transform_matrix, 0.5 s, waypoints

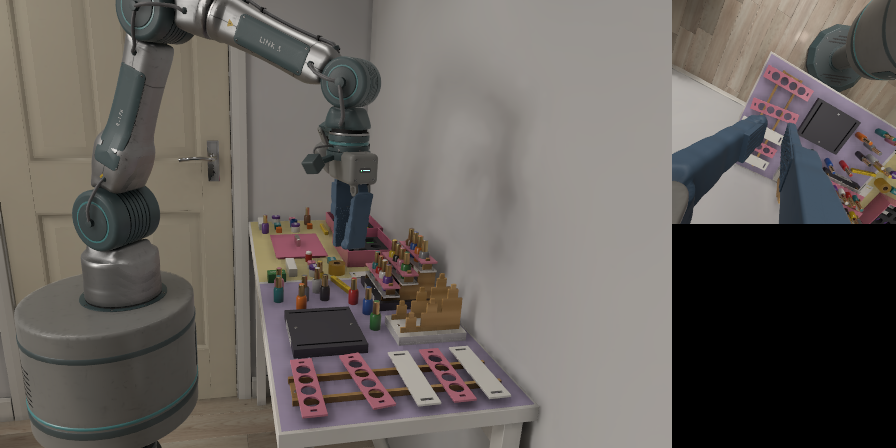R 303 -420 1053, -1 0 -100, 16 99 0, 22. Base. Camera -150 -1065 1305, 54 80 -28, 83 -55 3
matrix: -0.987 0.162 -0.009 0.303 0.162 0.987 -0.002 -0.420 0.008 -0.004 -1.000 1.053; gripper: 0.022
base: 0.000 0.000 0.000

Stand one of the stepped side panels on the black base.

matrix: -0.946 0.324 0.002 0.496 0.324 0.946 -0.002 -0.388 -0.003 -0.001 -1.000 1.025
